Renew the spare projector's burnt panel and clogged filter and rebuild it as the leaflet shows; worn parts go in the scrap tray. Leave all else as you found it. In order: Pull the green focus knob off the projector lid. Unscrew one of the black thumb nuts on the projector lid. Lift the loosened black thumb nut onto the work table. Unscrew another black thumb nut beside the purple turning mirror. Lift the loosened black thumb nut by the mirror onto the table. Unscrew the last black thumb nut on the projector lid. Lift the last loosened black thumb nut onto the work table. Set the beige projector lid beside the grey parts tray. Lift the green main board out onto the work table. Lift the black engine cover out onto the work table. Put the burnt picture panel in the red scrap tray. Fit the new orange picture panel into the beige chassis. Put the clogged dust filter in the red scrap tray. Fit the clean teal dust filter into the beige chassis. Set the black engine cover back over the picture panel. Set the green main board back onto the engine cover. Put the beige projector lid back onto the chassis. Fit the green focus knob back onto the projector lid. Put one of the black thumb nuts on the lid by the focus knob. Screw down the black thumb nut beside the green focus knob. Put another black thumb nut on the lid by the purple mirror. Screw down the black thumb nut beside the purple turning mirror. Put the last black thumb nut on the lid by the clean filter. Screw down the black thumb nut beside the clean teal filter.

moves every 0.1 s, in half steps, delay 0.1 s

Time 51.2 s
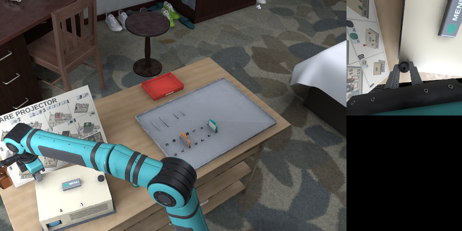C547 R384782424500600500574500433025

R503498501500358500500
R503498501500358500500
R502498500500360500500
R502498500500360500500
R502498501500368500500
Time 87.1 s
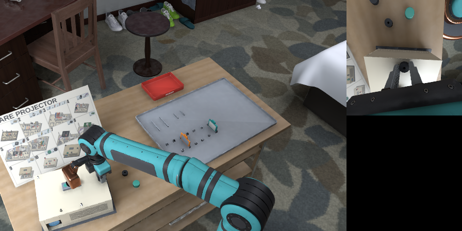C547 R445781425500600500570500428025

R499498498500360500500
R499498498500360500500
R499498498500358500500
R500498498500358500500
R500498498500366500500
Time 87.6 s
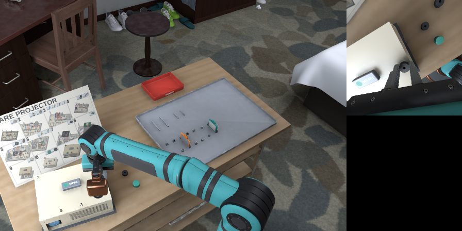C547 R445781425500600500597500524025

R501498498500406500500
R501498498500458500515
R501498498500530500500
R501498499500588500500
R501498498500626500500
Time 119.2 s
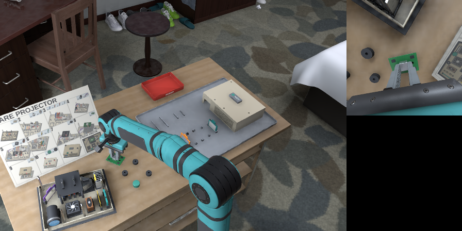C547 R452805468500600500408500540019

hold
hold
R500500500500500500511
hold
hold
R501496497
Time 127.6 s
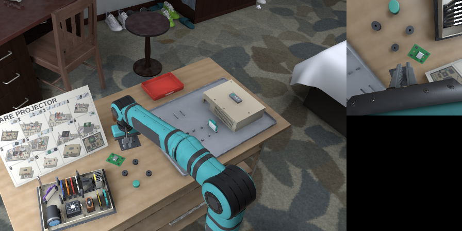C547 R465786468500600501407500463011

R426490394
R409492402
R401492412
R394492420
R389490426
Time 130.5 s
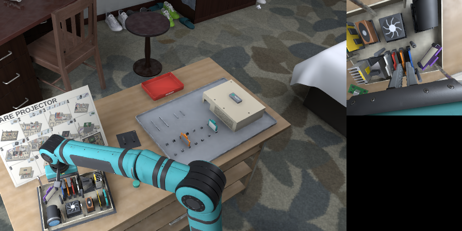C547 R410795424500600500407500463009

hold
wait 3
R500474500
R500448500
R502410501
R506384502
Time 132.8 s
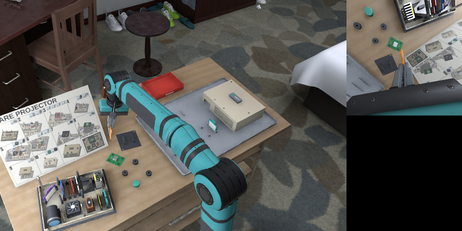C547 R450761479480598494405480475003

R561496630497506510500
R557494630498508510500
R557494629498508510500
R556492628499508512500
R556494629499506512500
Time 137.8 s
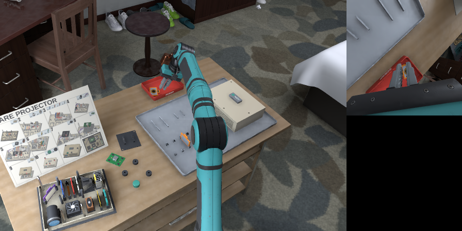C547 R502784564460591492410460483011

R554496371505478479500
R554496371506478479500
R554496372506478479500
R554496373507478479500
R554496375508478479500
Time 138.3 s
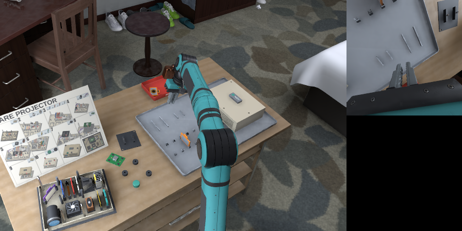C547 R513784537476597491409474467011

R552496374508478480500
R553496375509478480500
R553498375510478483500
R554502375511478483500
R547514387509480484500
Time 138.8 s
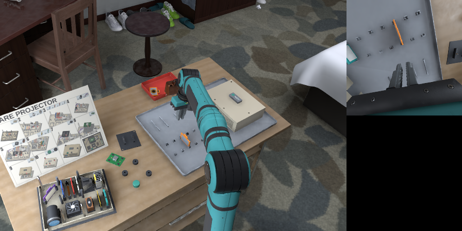C547 R524784511491599495413490451011

R537530408507484485500
R525536440504488491500
hold
R506510487501498498500
hold
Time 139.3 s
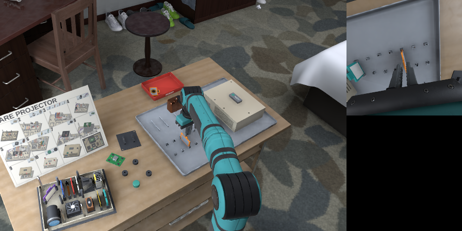C547 R532790494500600499419499441011

hold
hold
R495506504
R491518509500502500500
R492528511
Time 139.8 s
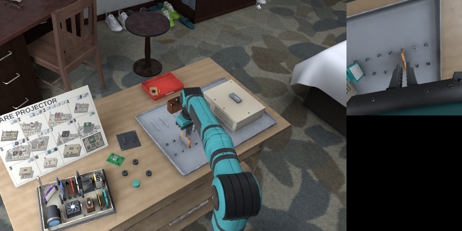C547 R532791494500600500419500442011

R495530507
R499522502
hold
hold
hold
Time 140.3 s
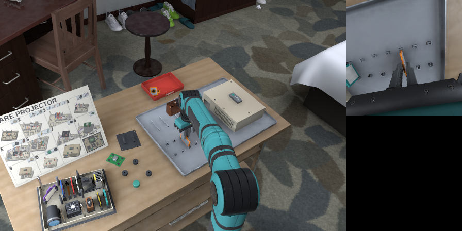C547 R531796495500600499418500442011

R501498498500500500489
hold
hold
hold
hold
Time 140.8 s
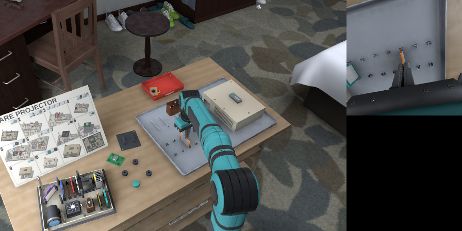C547 R531796496500600499418500442003

hold
R501474496
R500446497
R496408495
R488388489
R463388476500502500500
R436402459500504500500
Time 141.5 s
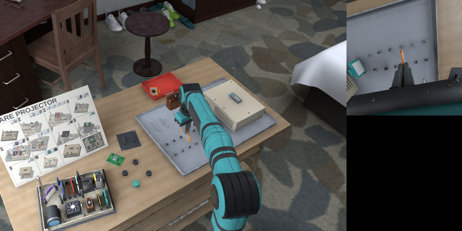C547 R530784495500600500418500442003

R410432444500506500500
R395456434500506500500
R386476430500506500500
R382486429499506502500
R381492427499506502500
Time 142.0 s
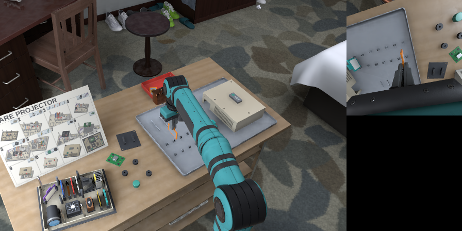C547 R512770484501600500416501445003

R381494426499508502500
R381492426501508503500
R381492427501508503500
R382492428499506502500
R382492429499506502500
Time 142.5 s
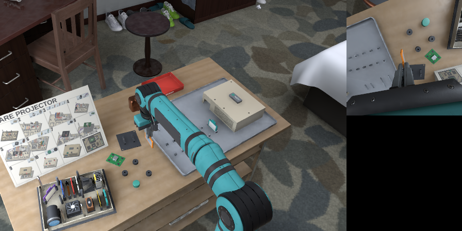C547 R487768470501600500414501450003

R382492428499506502500
R381492426499508502500
R380492428
R380494427499506502500
R379494429499506502500
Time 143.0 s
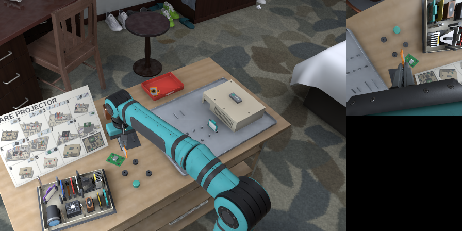C547 R462766455501600500411501454003

R382492428499508502500
R382492428499508502500
R381494429499508502500
R381494429499506502500
R381498428499506502500
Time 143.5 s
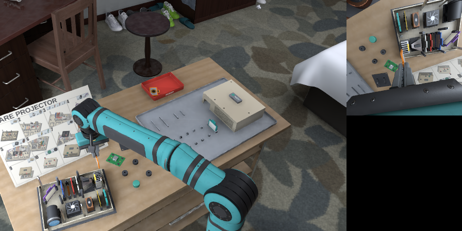C547 R437765440501600500409501459003

R387514430499506502500
R395538437499506502500
R419572450
R445600466497504501500
R473604482
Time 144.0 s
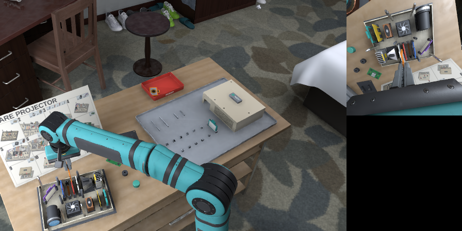C547 R413770426500600500407500462003

R490588492
R499552497
R502524501
R502506501
hold
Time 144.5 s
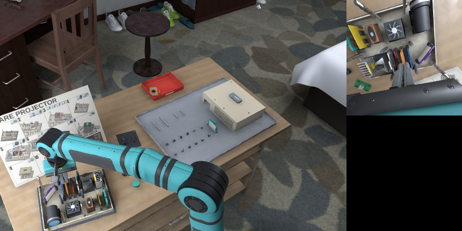C547 R410786424500600499407500463003

hold
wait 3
R504498501
hold
hold
R502498501
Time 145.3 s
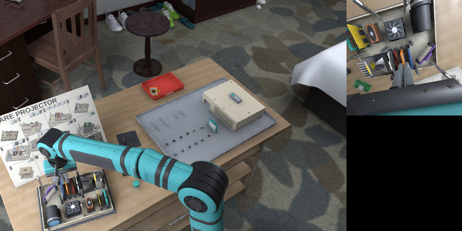C547 R410787424500600499407500463003

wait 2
R503500499
R501504498
R501508498
R501510498
R503510499
R503510499
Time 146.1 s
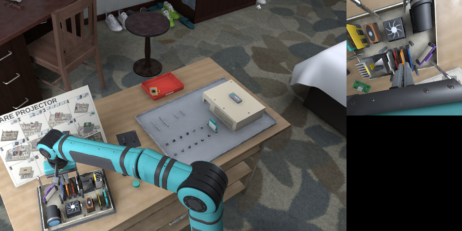C547 R410788424500600499407500463003

R502510501502500501500
R500514500
R500512500
R503512499
R503510499
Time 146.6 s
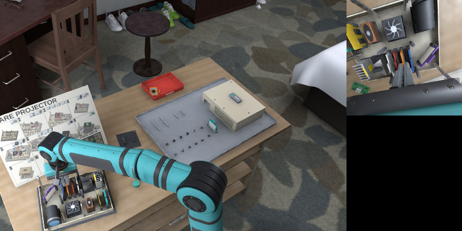C547 R410791424500600500407500463003

R503510499
R502510501
R500510500
R500508500
R501504498
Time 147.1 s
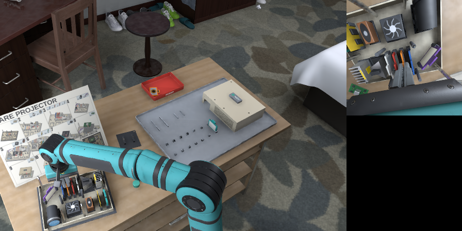C547 R410794424500600500407500463003

hold
hold
R502498501500500500500
hold
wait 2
R503498499500500500510
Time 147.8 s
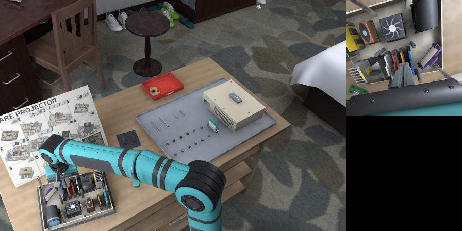C547 R410795424500600500407500463003

R501498498500500500508
hold
hold
R502486501
R503462499
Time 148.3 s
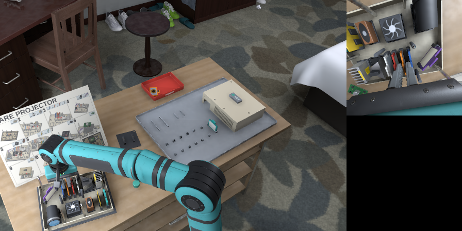C547 R410795424501600500407500463011

R514436497
R540424490
R571428483500500500506
R596448476
R610468473
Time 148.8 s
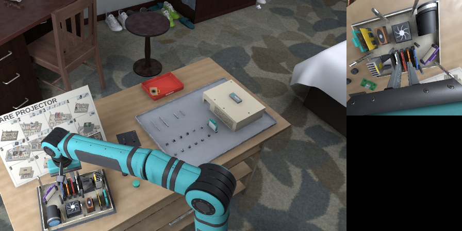C547 R417782422500600500407500463017

R617486471500500500500
R619496472
R619508472
R606524475
R578542481
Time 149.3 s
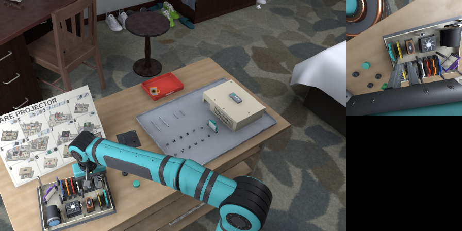C547 R441781416500600500407500463017

R547548489
R524536494
hold
hold
hold
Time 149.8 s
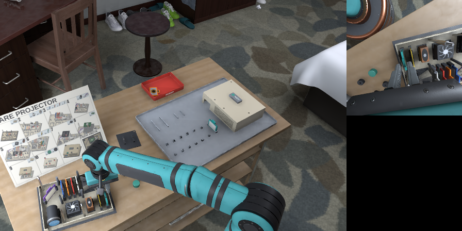C547 R450788415500600500407500463017

hold
R501520498
R501538498
R500538500
R500522500
hold
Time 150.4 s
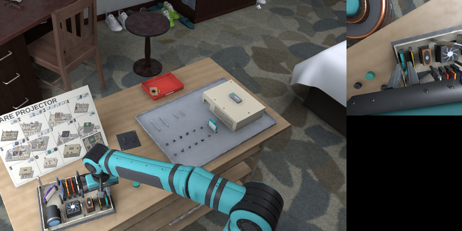C547 R449793415500600500407500463017

hold
hold
R503498499500500500483
hold
hold
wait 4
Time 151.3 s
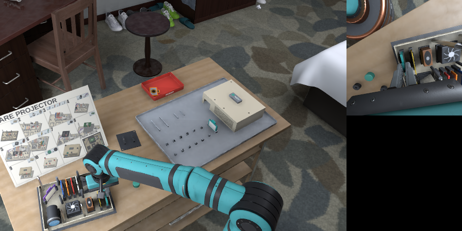C547 R449794414500600500407500463005

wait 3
R501474498
R501446498
R500408500
R502382501
R505364504
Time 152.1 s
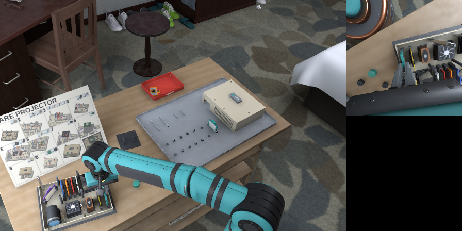C547 R449787414500600500407500463005

R510360513
R523374539501498496500
R537396570502496494500
R551434600504496491500
R562466618505496489500
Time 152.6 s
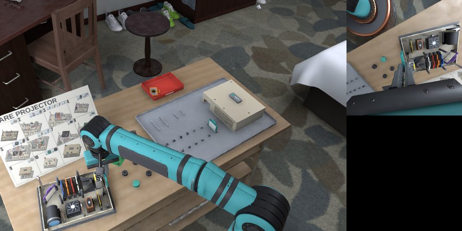C547 R452760420501600500407501462005

R568494628505496489500
R571506631505494489500
R570512632507494488500
R569514632507494488500
R570514632508496488500
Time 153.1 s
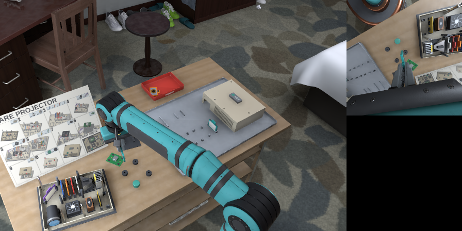C547 R465757446508600503409508459005

R571514633508496488500
R570512634508494488500
R568514633508494488500
R564514635506494487500
R561514635506496487500
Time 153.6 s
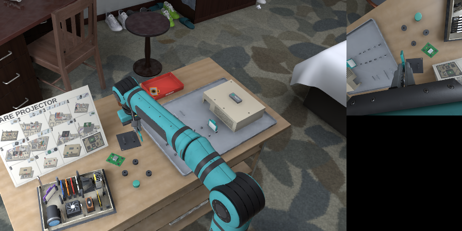C547 R479760474515599507412517457005

R559514637505496489500
R556514638507494490500
R552514639507494490500
R550514639508494489500
R547512641508494489500
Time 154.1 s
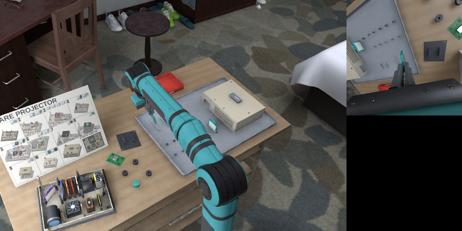C547 R491763503522597511415525454005

R544512642507494488500
R541512641507494488500
R537514642507496488500
R536514643509496489500
R534512645509494489500
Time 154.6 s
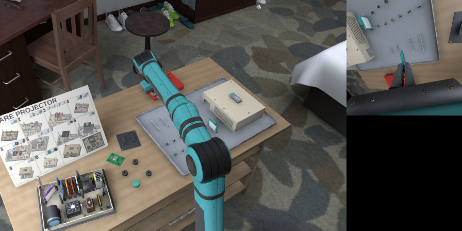C547 R500766533529594516418533453005

R533512645509494489500
R531512644508494491500
R532514644506494490500
R531514644506494490500
R533516643507494488500
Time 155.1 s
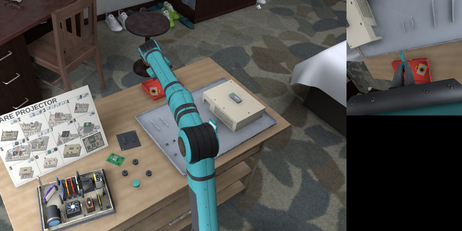C547 R507769564535591522423541452005

R532522639509496489500
R528544626508496491500
R525572607507496493500
R517602576504496493500
R510616543
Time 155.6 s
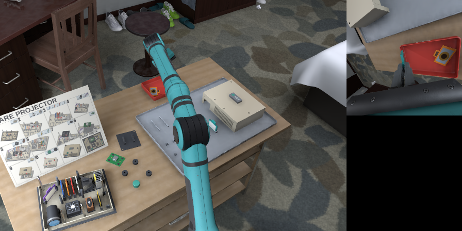C547 R513776592540588526427548451005

R503602517
R501574503
R501540498
hold
hold
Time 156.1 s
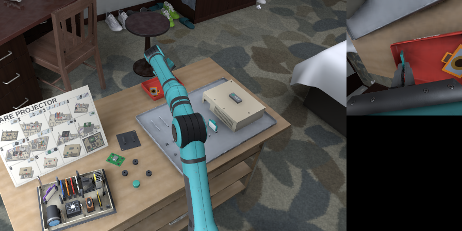C547 R514795598542587528429550451005

hold
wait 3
R499494497
hold
hold
R501496496
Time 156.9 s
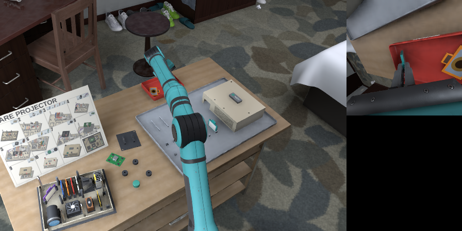C547 R514796598541587528429550451005

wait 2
R499496497
R499496497500500500540
R499496497500500500540
R501496498500500500540
R501496498502500501540
R501496498502500501540
R499496497500500500536
hold
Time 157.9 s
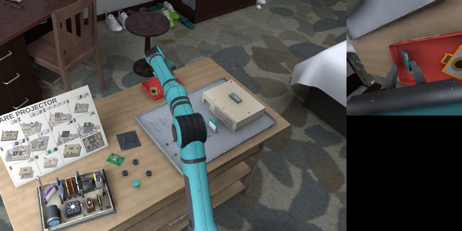C547 R514796598541587528428550451044

hold
R507482490500500500467
R516456477499500504500
R531438451497500508500
R551438423494500513500
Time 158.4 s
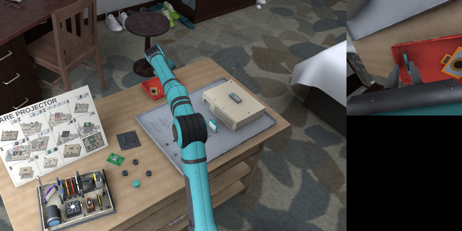C547 R515793596540587528428549451017

R565458399489500516500
R575474387488500518500
R576486382486498520500
R577490381486498520500
R576492380486500520500
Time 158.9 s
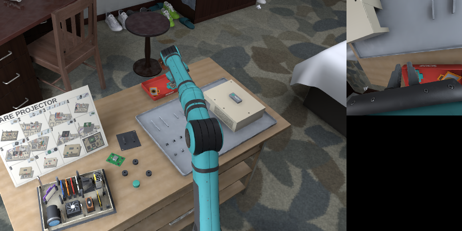C547 R529786575529593521423536447016

R577490380486500517500
R578490381486500517500
R578490381485498519500
R577490381486500520500
R577490381486500520500
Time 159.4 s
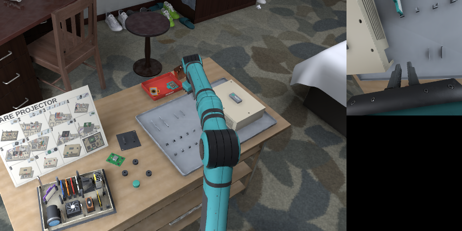C547 R546785550516598512420520443016

R576492380487500518500
R577496381487500518500
R571510391488500516500
R558528411488500513500
R539534439491498509500
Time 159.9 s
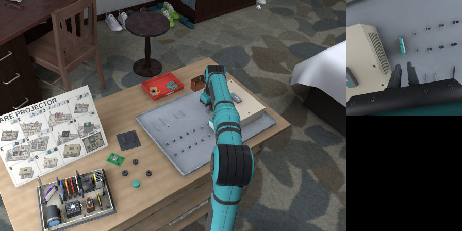C547 R562785526503600503419504442016

R520524468
hold
hold
hold
R502520497500502500500
R502540497500504500500
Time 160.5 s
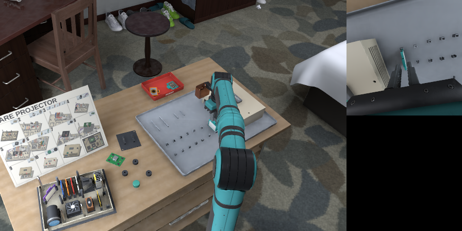C547 R565789520500600500419500441016

R502540497
R501522498
hold
hold
R500498497500500500484
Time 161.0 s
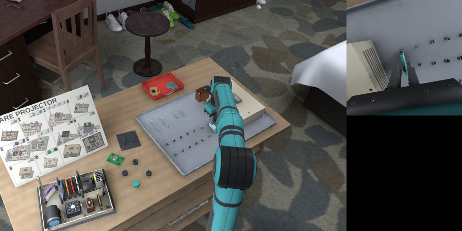C547 R566795520500600500418500443016

hold
hold
hold
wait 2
R501474498
R501448498
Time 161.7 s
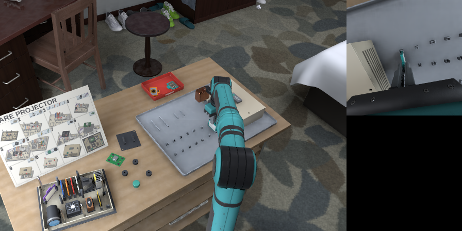C547 R565795520500600500418500443005

R501410496
R497384493
R485374480
R469380461500502500500
R445408435500504500500
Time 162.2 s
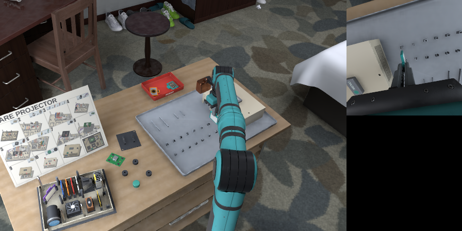C547 R565778519500600500418500443005

R427440415499506502500
R417472402499506502500
R413492396499506502500
R412504394500506500500
R411508395500506500500
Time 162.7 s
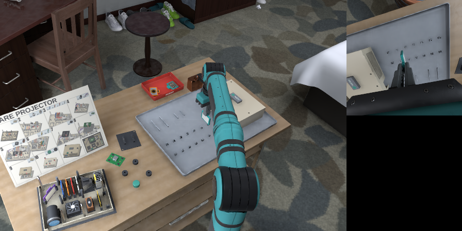C547 R550766503500600500416500446005

R410510395501506503500
R410510395501506503500
R410510394499506502500
R410508393499506502500
R409508393499506502500
